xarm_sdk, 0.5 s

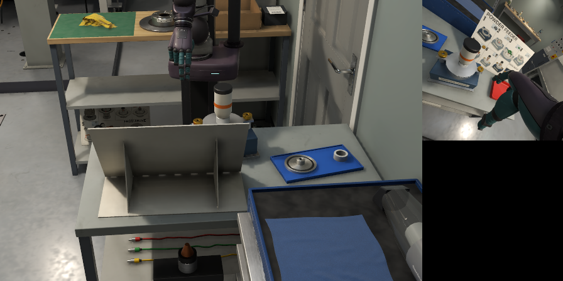R 494 15 233, 0 0 -100, 100 0 0, 96, tips 15 -12 123, 23 106 124, 6 106 125, -10 39 68, -21 38 61. Base. Camera 2085 224 958, -84 -7 -53, -8 100 0
arm.set_servo_cartesian([494.4, 14.9, 232.9, -179.9, -0.2, 90.0])
arm.set_gripper_position(850)
arm.move_thumb(15.0, -12.3, 123.0)
arm.move_index(23.2, 105.5, 124.3)
arm.move_middle(6.1, 106.3, 125.3)
arm.move_ring(-10.1, 39.3, 68.5)
arm.move_little(-20.9, 38.1, 61.3)
base.move(0.0, 0.0, 0.0)

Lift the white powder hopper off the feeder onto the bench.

arm.set_servo_cartesian([492.9, 21.1, 233.5, -179.9, 0.1, 90.0])
arm.move_thumb(14.9, -12.0, 123.1)
arm.move_index(22.6, 105.6, 124.3)
arm.move_middle(5.4, 106.3, 125.3)
arm.move_ring(-10.1, 40.2, 66.4)
arm.move_little(-20.9, 39.0, 59.8)
base.move(-8.8, 61.6, -0.1)
